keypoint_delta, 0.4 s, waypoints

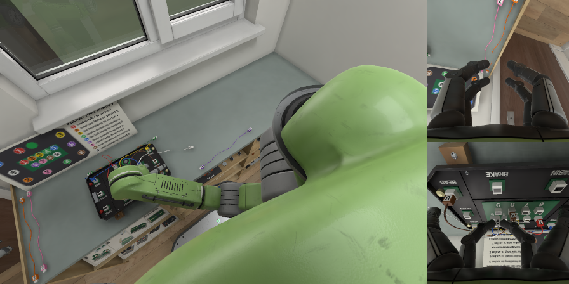R -294 675 224, -26 89 38, -81 1 -58, 126, tips 18 -98 131, 18 103 128, -18 11 145, -18 -12 146. L -631 587 -46, -39 87 31, -61 1 -79, 30, tips 18 23 147, 18 -23 146, -18 -23 147, -18 23 147. Base. Camera 734, 0 87 49, 100 0 0

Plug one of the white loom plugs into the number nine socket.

R504508495492493510493493508t500500500m500486494r500514494 L500500500t500500500i500500500m500500500r500500500 B500500500
